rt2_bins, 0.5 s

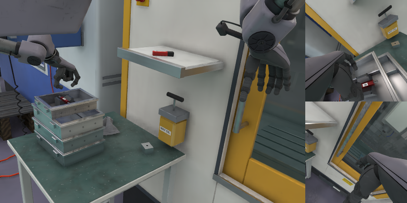R 446 -291 456, 0 0 -100, 100 0 0, 96, tips 15 -12 123, 26 105 124, 5 106 125, -16 106 122, -40 102 103. L 306 420 284, -1 6 -100, -98 -22 -1, 22, tips 15 -20 112, 23 -70 113, 5 -44 74, -11 -40 66, -27 -38 60. Base. Camera -179 -545 661, 67 64 -37, 71 -70 8

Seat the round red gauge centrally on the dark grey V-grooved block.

0 128 128 128 128 128 128 0 128 128 128 128 128 128 128 128 128 128 128 128 128 128 128 142 107 150 128 128 128 158 128 129 129 128 125 129 128 128 128 128 128 128 128 128 128 128 128 128
